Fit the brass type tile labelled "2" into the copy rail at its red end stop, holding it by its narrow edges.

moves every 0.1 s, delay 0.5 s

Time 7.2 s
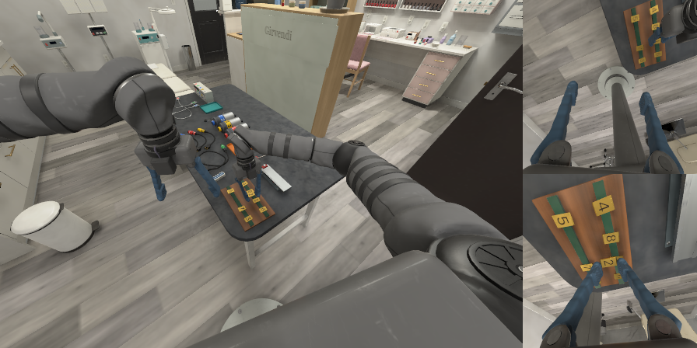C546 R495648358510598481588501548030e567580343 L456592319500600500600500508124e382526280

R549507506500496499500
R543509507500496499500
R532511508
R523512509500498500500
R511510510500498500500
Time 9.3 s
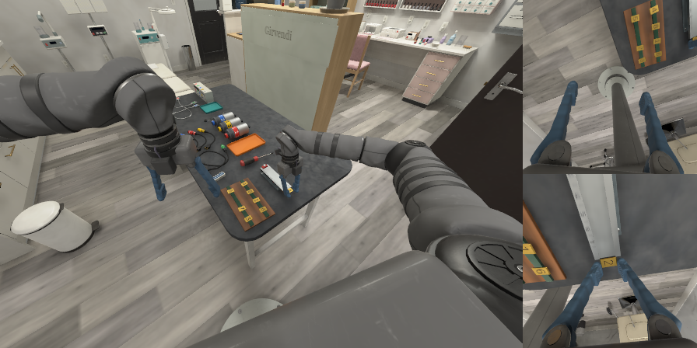C546 R535653367513598483581500559030e597575336 L456592319500600500600500508124e382526280

hold
hold
R500500501500500500510
hold
hold
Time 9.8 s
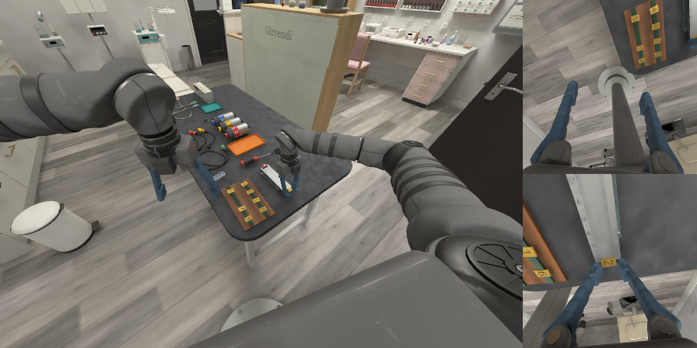C546 R534654368513598483581500559030e596576336 L456592319500600500600500508124e382526280

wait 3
R501500497
R504501493
R507501490
R509502488499500500500
R508501489
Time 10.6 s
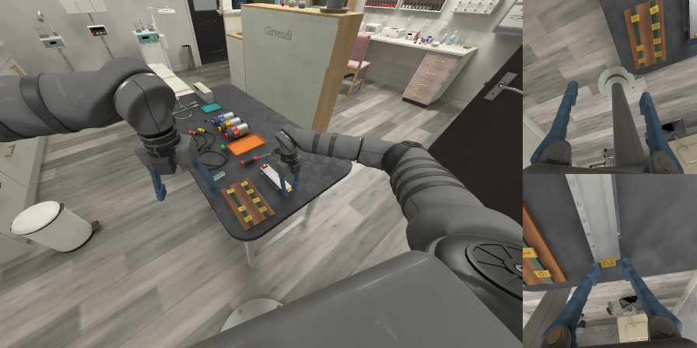C546 R534653368513598483581500559041e596576336 L456592319500600500600500508124e382526280

hold
hold
hold
R500500500500500499460
hold
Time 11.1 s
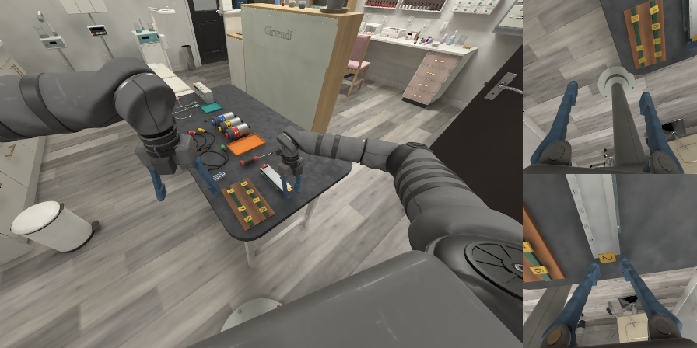C546 R536654365513598482581500559041e598576335 L456592319500600500600500508124e382526280

hold
hold
hold
hold
hold
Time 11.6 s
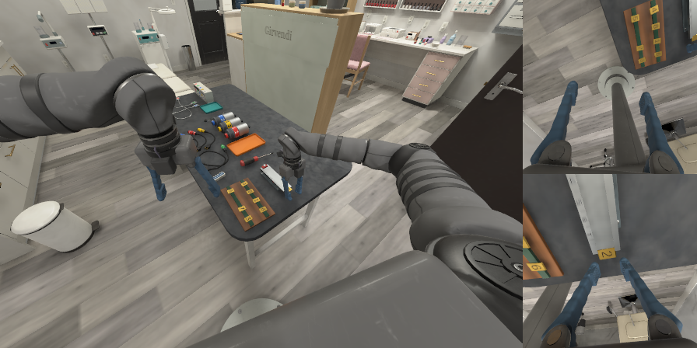C546 R537654364513597482581500559041e600576334 L456592319500600500600500508124e382526280

hold
R500500501
R498501503
R496500506
R493500509
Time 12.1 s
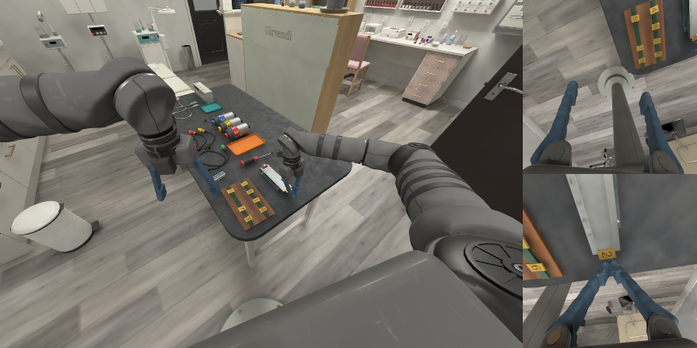C546 R537654364514597482581500559000e599576334 L456592319500600500600500508124e382526280

R493499510
R493497509
R494497508
R495497507
R495499507
R495500507
R494501508
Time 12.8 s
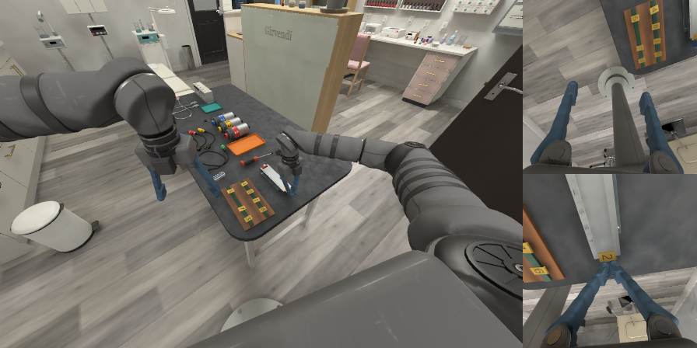C546 R535654367514597482581500559000e596576336 L456592319500600500600500508124e382526280

R492502511
R491502512
R491502513
R490502513
R491502512
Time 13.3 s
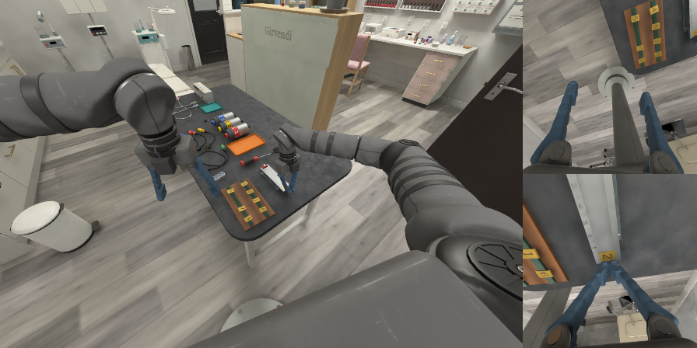C546 R533653369514597482581500559000e594576337 L456592319500600500600500508124e382526280

R491502512
R491502512
R491502512
R491503512
R491502512
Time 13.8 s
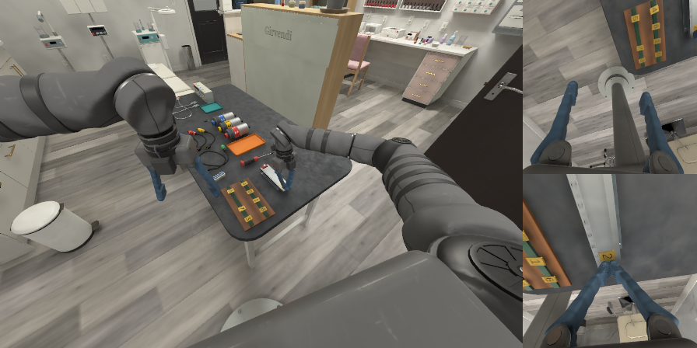C546 R530653373514597482581500559000e590575339 L456592319500600500600500508124e382526280

R490502512
R491502512
R490502512
R490502512
R491503512
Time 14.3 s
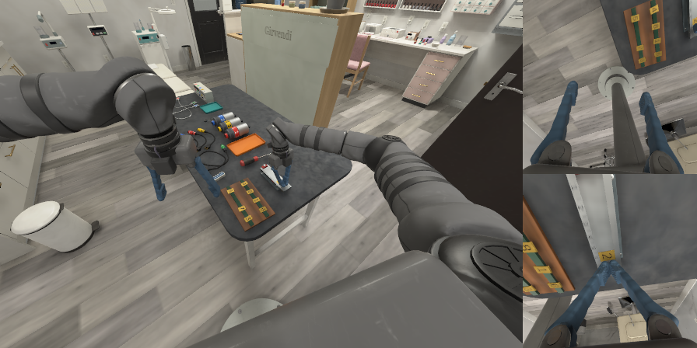C546 R527653378514597482581500559000e583575341 L456592319500600500600500508124e382526281

R492502511
R491502512
R491502512
R491502512
R491502512
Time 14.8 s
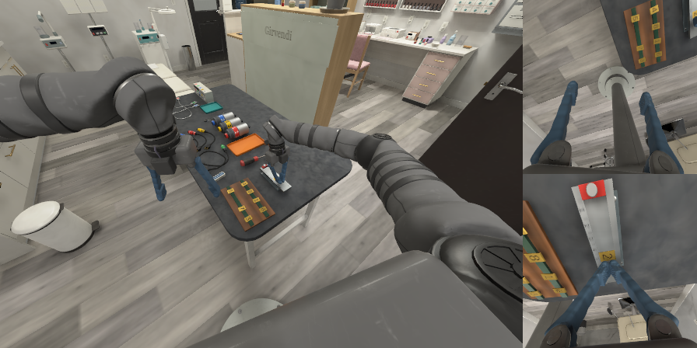C546 R523653382514597482581500559000e579575343 L455592319500600500600500508124e382526280

R491502512
R491502512
R490502513
R490503513
R492502512
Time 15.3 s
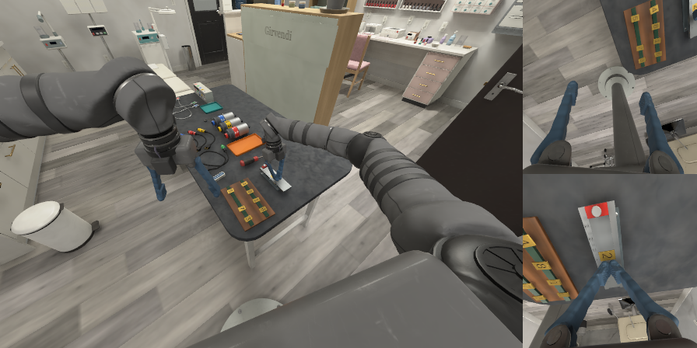C546 R520653387513597482581500559000e572574344 L456592319500600500600500508124e382526281

R491503512
R490502513
R491502512
R491502513
R491503512
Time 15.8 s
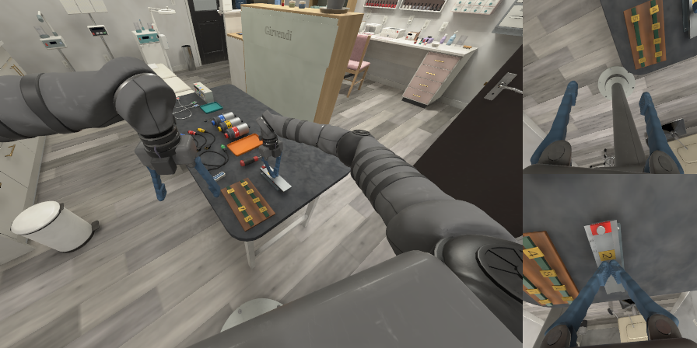C546 R517653391514597481581500559000e566574345 L456592319500600500600500508124e382526280

R492503510
R495503506
hold
hold
hold
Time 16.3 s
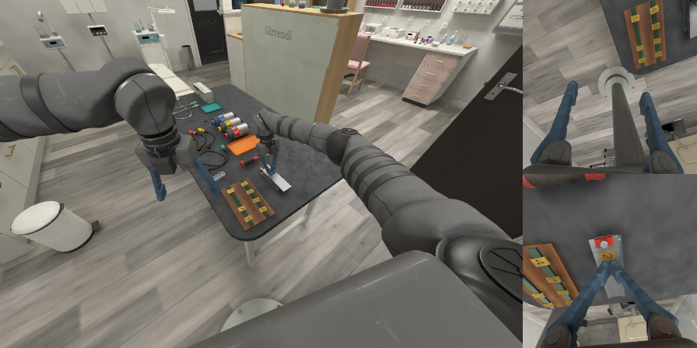C546 R514653395514597481581500559000e558573346 L456592319500600500600500508124e382526280

R499502502
hold
R500501501
R502493498
R505481494500500501540
R509464488500500501540
R512451484500500501540e539478503
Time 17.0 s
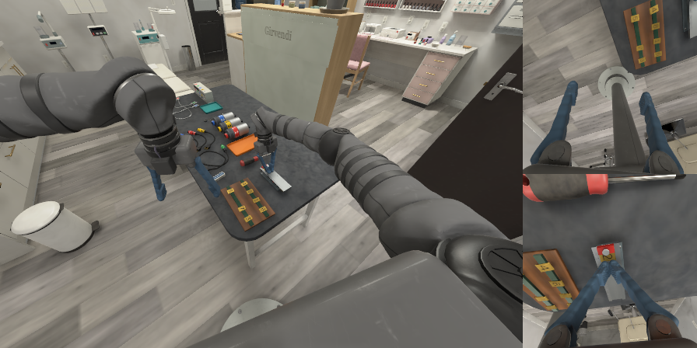C546 R512653398514597482581500559000e553573346 L456592319500600500600500508124e382526281

R513445483500500500540e537474502
R512445484499500500540
R509453487499500500540
R507465491499500500540
R504479494499500499540
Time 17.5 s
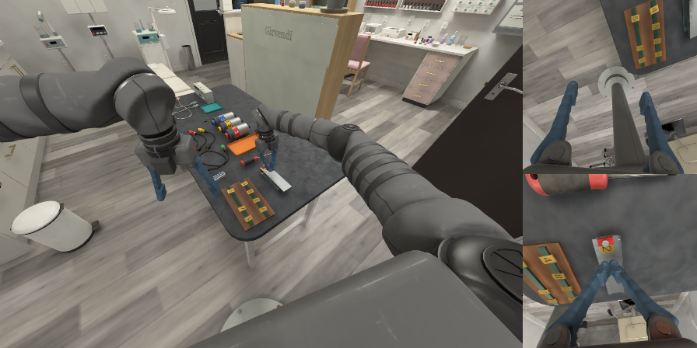C546 R514646396513598482580500559000e559570346 L456592319500600500600500508124e382526280

R502489497499500499540
R501496499499500500540
R500499500499500500540
R500500500499500500526
hold
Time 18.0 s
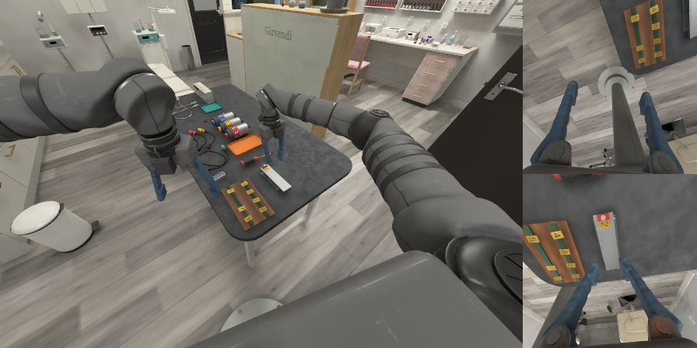C546 R518627391513598483580500560063e572560347 L456592319500600500600500508124e382526280

hold
hold
hold
hold
hold
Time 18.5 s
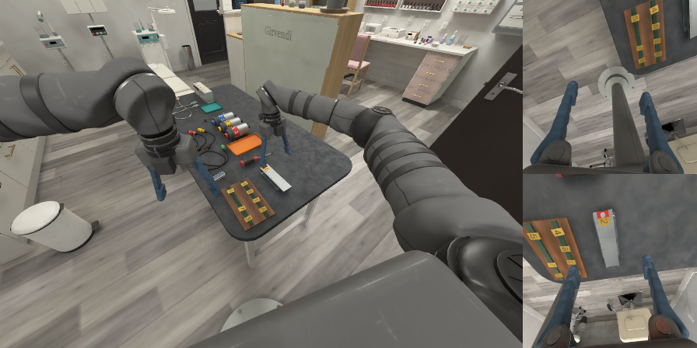C546 R518626390513597482580500560124e572559347 L456592319500600500600500508124e382526280

hold
hold
hold
hold
hold
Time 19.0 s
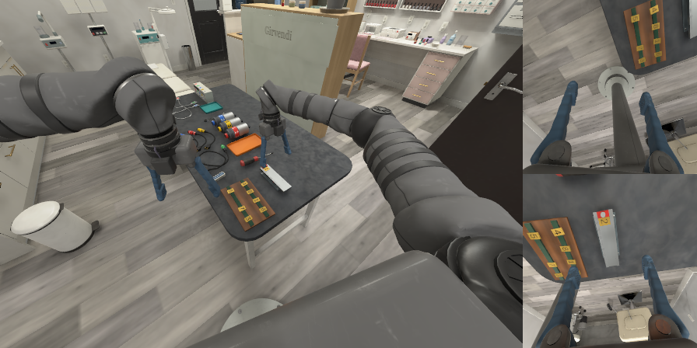C546 R518626390514597482580500560124e572559347 L456592319500600500600500508124e382526280

hold
hold
hold
hold
hold
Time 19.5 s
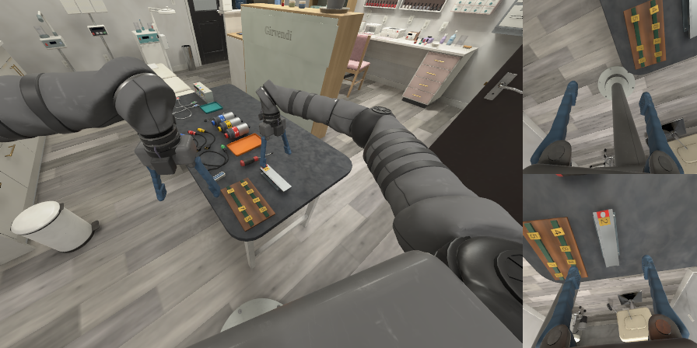C546 R518626390514597482580500560124e572559347 L456592319500600500600500508124e382526280

done
